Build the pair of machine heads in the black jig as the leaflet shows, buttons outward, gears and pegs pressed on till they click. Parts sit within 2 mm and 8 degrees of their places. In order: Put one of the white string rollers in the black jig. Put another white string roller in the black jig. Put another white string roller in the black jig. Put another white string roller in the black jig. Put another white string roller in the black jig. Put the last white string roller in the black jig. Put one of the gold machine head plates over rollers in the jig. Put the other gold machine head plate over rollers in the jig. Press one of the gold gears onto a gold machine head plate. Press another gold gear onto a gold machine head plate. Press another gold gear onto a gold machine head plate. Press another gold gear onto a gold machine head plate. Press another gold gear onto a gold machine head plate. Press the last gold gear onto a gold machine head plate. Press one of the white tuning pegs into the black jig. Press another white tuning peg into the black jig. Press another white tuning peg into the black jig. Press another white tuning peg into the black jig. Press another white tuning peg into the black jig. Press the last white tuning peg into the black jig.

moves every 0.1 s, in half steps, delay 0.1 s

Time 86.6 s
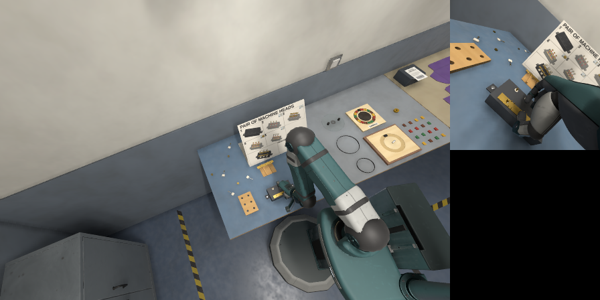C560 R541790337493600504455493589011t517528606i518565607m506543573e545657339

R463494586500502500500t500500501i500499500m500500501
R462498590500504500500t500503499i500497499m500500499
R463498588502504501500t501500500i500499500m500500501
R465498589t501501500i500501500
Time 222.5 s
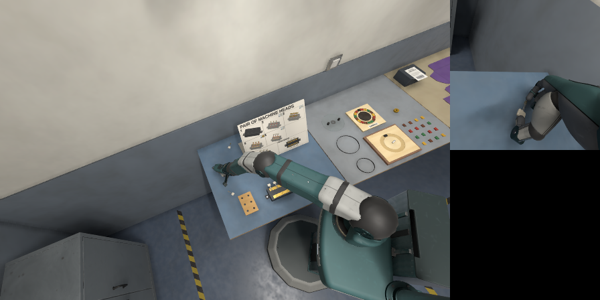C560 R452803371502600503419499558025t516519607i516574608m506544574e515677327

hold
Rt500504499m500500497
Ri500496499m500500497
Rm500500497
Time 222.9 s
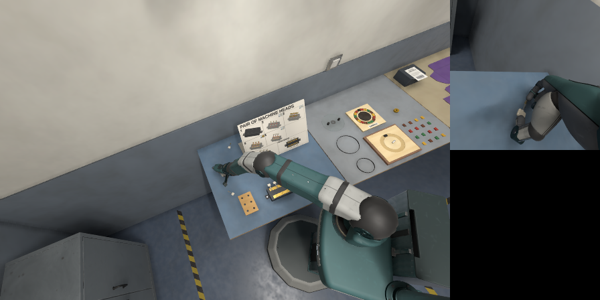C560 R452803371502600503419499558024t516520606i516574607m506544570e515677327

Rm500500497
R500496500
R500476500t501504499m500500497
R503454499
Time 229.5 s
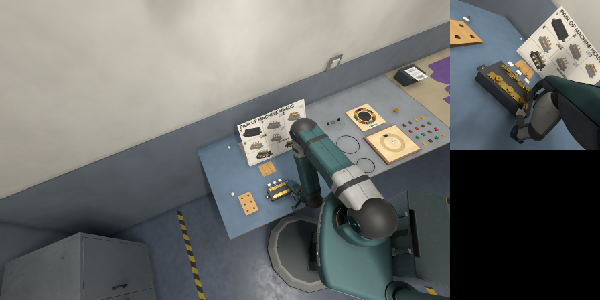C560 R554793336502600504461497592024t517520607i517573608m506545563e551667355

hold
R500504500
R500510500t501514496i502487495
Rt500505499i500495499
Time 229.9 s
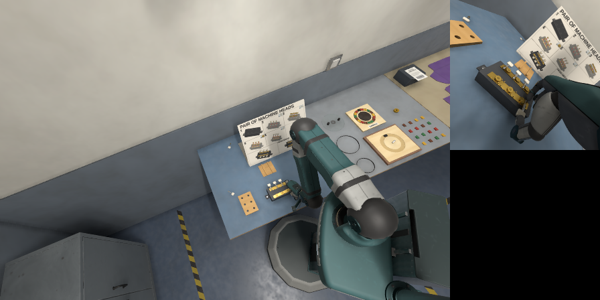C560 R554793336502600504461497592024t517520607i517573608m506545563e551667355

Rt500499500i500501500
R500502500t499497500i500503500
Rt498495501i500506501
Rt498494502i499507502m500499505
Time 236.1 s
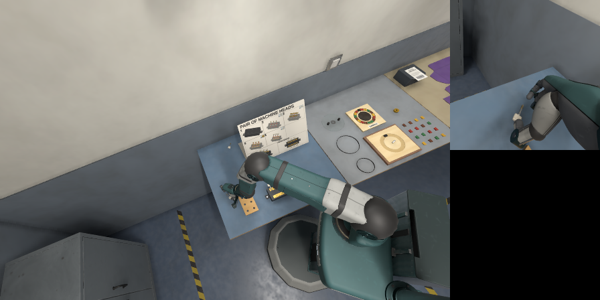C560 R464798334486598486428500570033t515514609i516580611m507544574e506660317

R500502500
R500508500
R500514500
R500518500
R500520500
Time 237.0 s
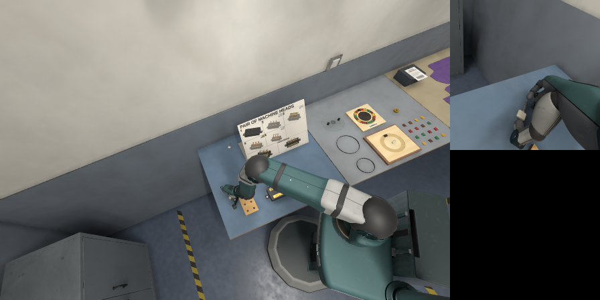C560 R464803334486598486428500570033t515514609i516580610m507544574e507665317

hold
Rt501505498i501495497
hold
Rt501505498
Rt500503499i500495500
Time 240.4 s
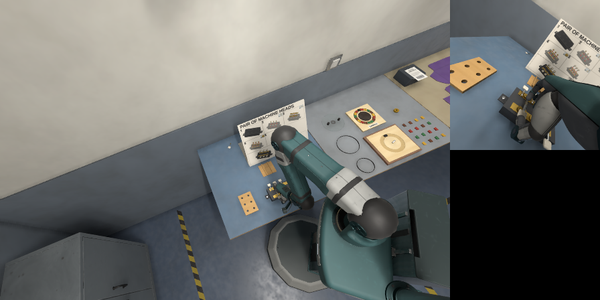C560 R537790329483599497462497592024t516520606i517574608m507545563e533666346

R506508499
hold
hold
hold
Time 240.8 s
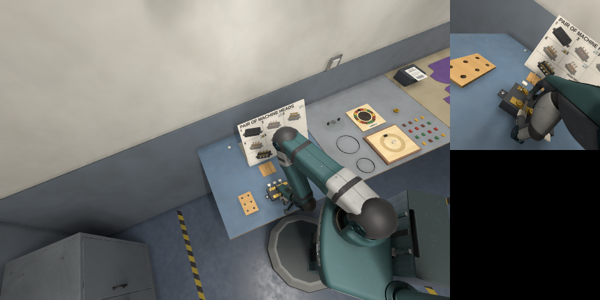C560 R538791329483599497463497593024t516520606i517574608m507545563e533667346

R499506502501498498500
R499510502502496497500
R500510500
R501510498
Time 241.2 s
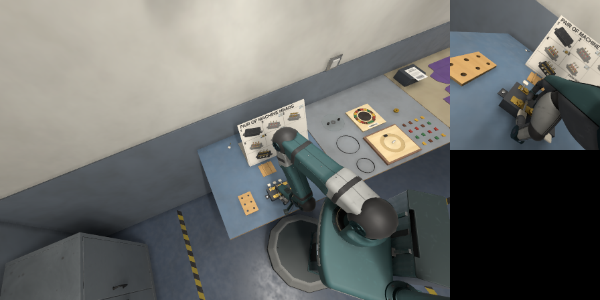C560 R538792329485599497461497592024t516520606i517574608m507545563e533668346

R498506499500500500500
R497504498
R495504497500498500500
R494502498
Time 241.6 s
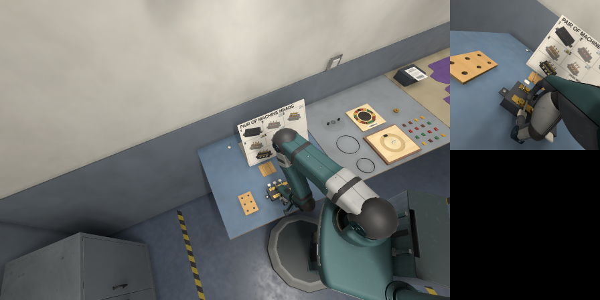C560 R537793329484599497461496592025t516520606i517574607m507545563e533669345

R494502498500498500500
hold
R500502500
R502502501500502500500
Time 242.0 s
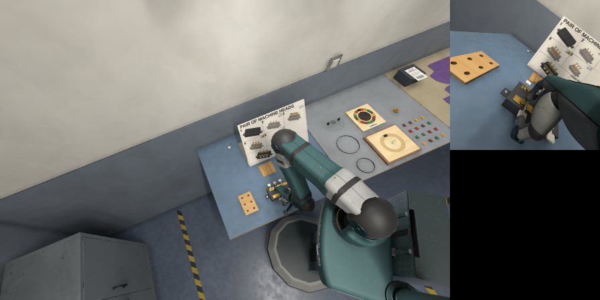C560 R537794328484599497460496591024t516520606i516574607m507545563e532669345

R502502501
hold
hold
R502504501t501508498i501491497m500500501
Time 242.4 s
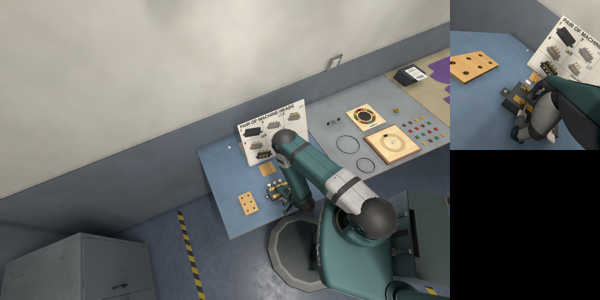C560 R537794329484599497460496592024t516520606i517574607m507545563e533669345

R502506501t501514497i502486495
R500510500t502517495i503483494
R500514500t501518495
R501516498i502484495m500500499
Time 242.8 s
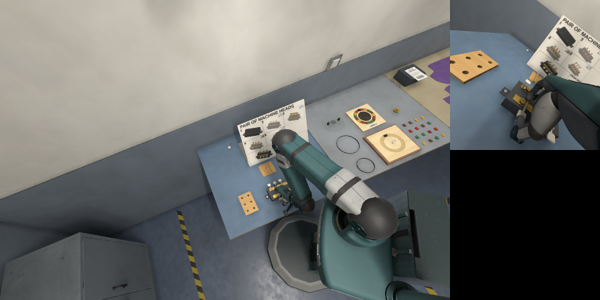C560 R537795329484599498460496592025t518519607i518573606m507545564e533670345

R501516498
R500516500
hold
R501516498
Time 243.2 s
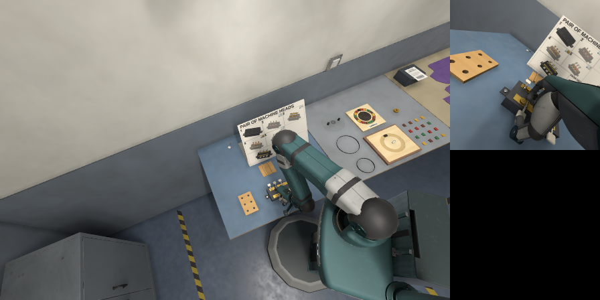C560 R537795329484599498460495592025t518519607i517573604m507545563e533671345

R501514498
R501508498
R502500501
R502494501498502499500
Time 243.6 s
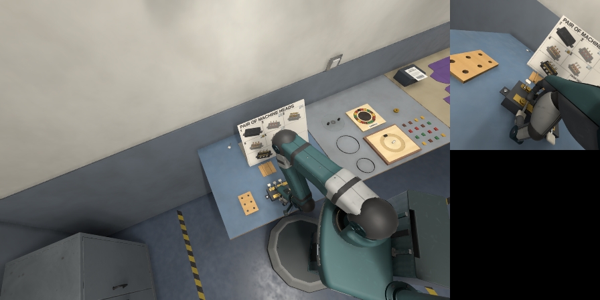C560 R537795329484599498460496592025t518519607i517573605m507545563e533670345

R502490501
R502492501
Rt500518493i503484493
hold
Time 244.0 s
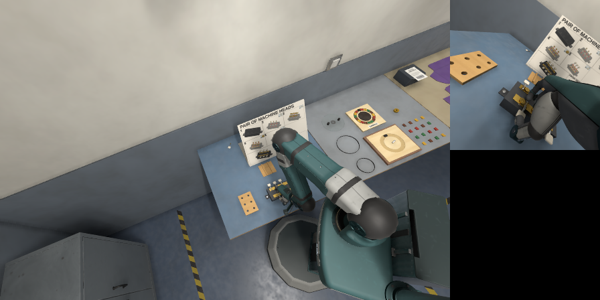C560 R537793329485599497461496592024t518519608i517573607m507545563e533669346

hold
R500504500
R500508500t500514496i502487495
R502506501t500505499i501495499
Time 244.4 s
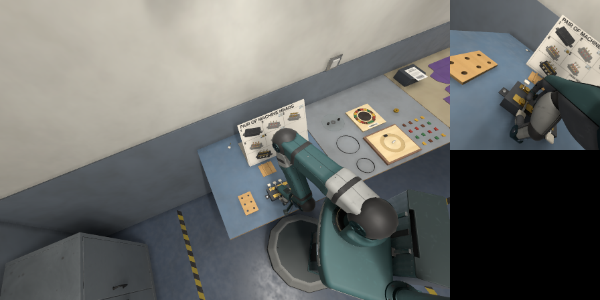C560 R537794329485599497461496592024t518520607i517573607m507545563e533669345

Rt500499500i500501500
Rt499497500i499503500
Rt498495501i499506501
R500502500t497494501i499506502m500499505
Rt498497501m500498507
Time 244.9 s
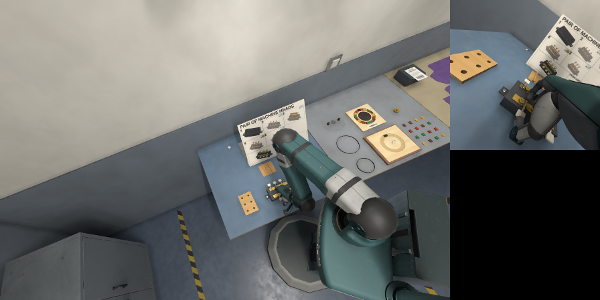C560 R538794329485599498461496592030t517516608i516577608m507545563e534670346

Rm500498507
Rt500501500m500500506
Rm500501504
Rm500501503
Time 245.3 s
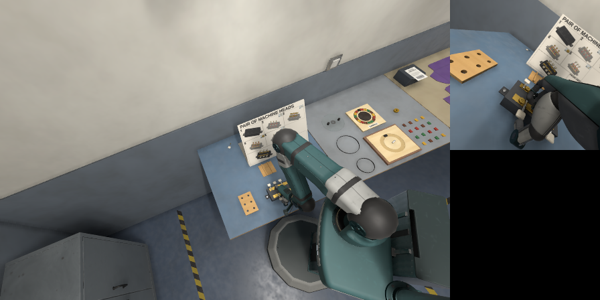C560 R538794329485599497461496592032t516514609i516580609m507543571e534670346

hold
hold
hold
hold
R500480500
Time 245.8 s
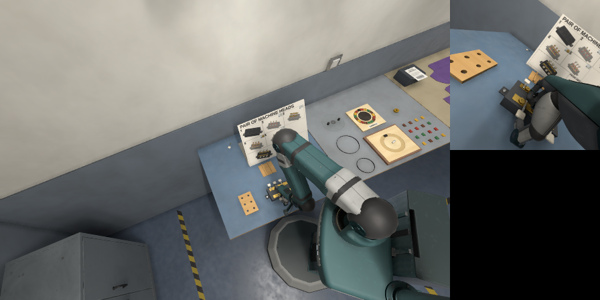C560 R538794329485599497461496592032t516515608i516580609m507544574e534670346

R501458503t499499501i499501501
R502452523501502496500
R504458545502502494500
R510474569502502489500t500499500
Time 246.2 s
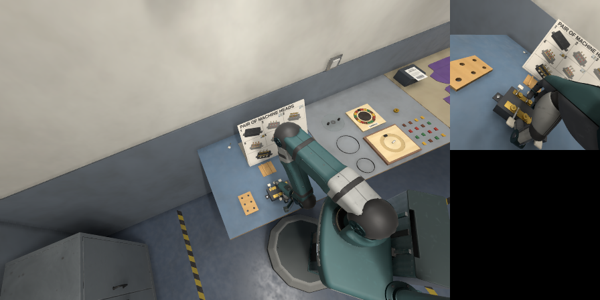C560 R538786333487599498462497592033t515514609i515581610m507544574e534661347

R516490585502502487500
R521498584502502487500
R525500571501502488500
R521500555501502491500
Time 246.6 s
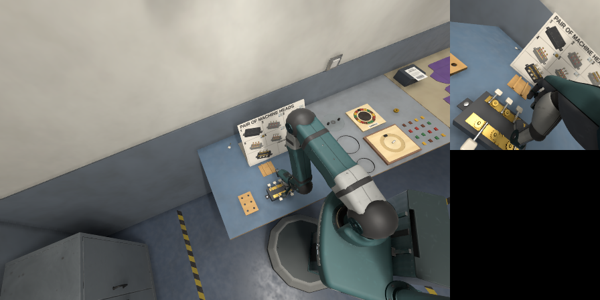C560 R542784350496600500463499593034t515513609i515581610m507544574e544650351

R516498537502502494500
R512498522
R508500513
hold
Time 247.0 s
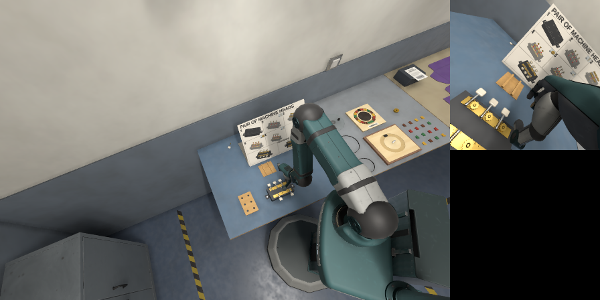C560 R545784357500600500464500593034t515513609i515581610m507544574e550646354

R502500501
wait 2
B501500503
B503500511
B506500524
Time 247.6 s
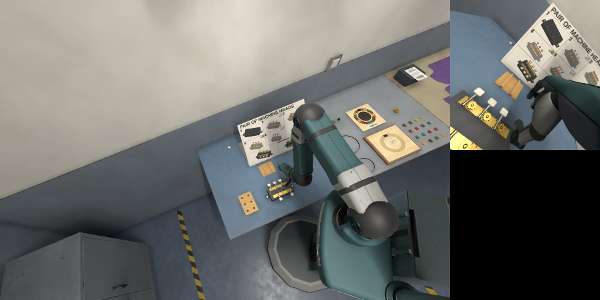C560 R544784357500600500464500593034t515513609i515581610m507544574e549646353

B509500537
R498500499 B511501548
R498500499 B514501557
B516501564
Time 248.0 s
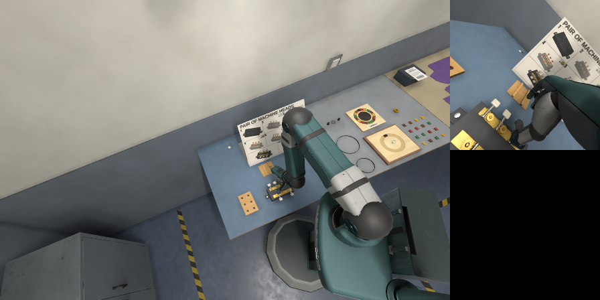C560 R530784351500600500452500588034t515513609i515581610m507544574e533646347

B517501570
B518501574
B518501575
B518501574
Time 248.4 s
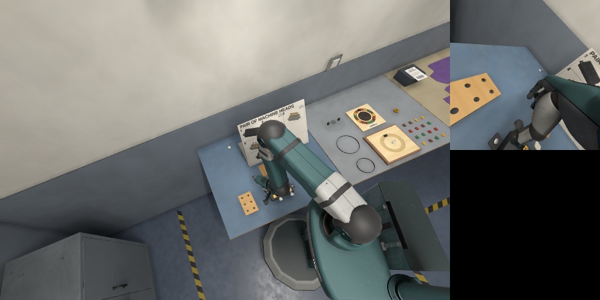C560 R506784336500600500435500576034t515513609i515581610m507544574e510646333

B518501571
B516501565
B514501558
B512501549
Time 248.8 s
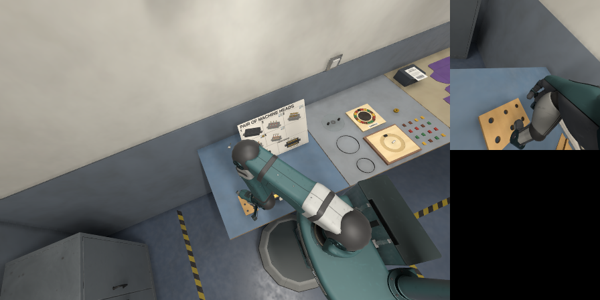C560 R487784318500600500420500560034t515513609i515581610m507544574e492646316

B510501538
B507500526
B503500513
R501500503500500500500 B503500503
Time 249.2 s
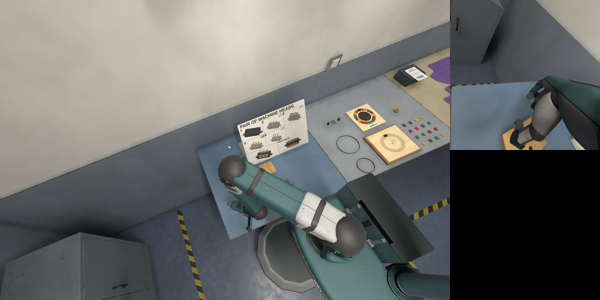C560 R479784307500600500414500552034t515513609i515581610m507544574e486646307

B510500497
B521500493
R495502497 B532500489
B542500485
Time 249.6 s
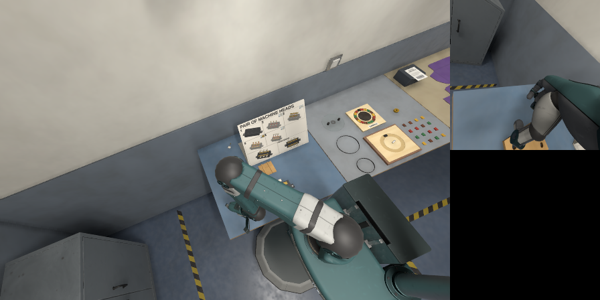C560 R476784306499600500415500552034t515513609i515581610m507544574e482646306

B550499483
B556499480
B561499480
B565499480
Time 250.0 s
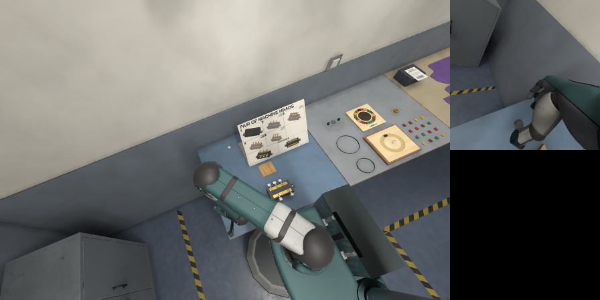C560 R457784303500600500417500556034t515513609i515581610m507544574e464646303

B565499479
B564499479
B561499480
B557499481
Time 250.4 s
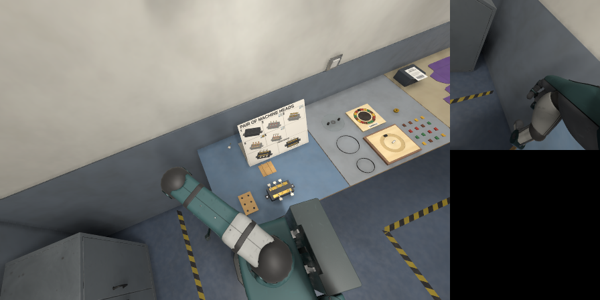C560 R433784301500600500421500561034t515513609i515581610m507544574e439646300

B549499484
B541499487
B532500491
B521500494
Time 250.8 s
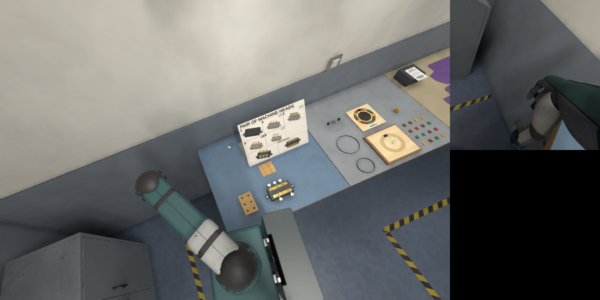C560 R413784300500600500424500565034t515513609i515581610m507544574e420646299

B510500496
hold
hold
hold
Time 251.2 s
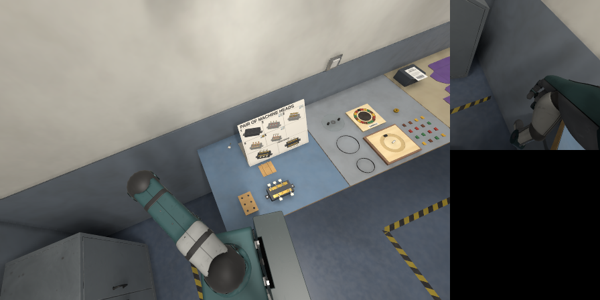C560 R409784300500600500425500566034t515513609i515581610m507544574e416646299

hold
hold
hold
hold
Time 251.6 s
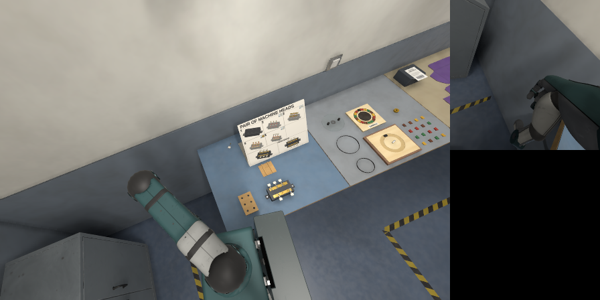C560 R409784300500600500425500566034t515513609i515581610m507544574e415646299

R500498500
Re501498498
Re502498497
Re505498496
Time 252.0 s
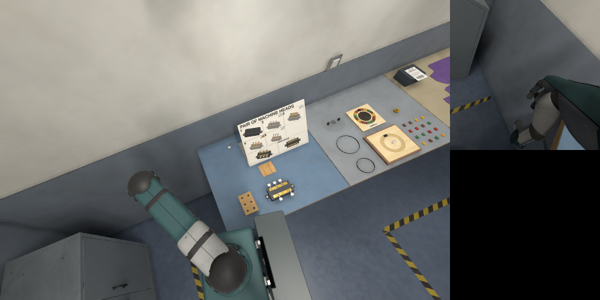C560 R409784300500600500425500566034t515513609i515581610m507544574e416646299

Re506496494
Re507496493
Re507496493
Re508496491
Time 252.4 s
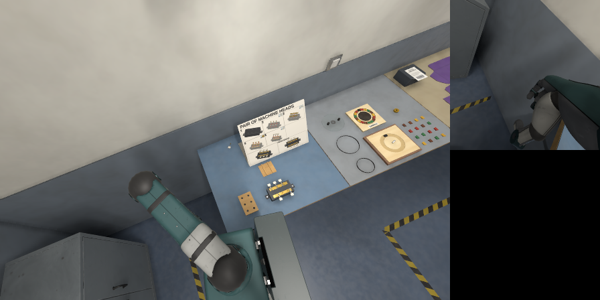C560 R409784300500600500425500566034t515513609i515581610m507544574e417646298

Re508496491
Re508498491
R500500500e507498493
R500502500e505500496
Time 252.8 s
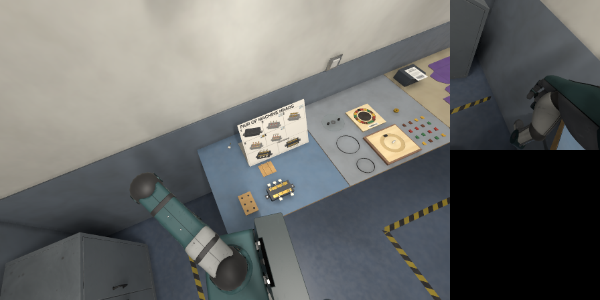C560 R409784300500600500425500566034t515513609i515581610m507544574e419645296

hold
hold
R496502524499506502500
R493506551499514502500
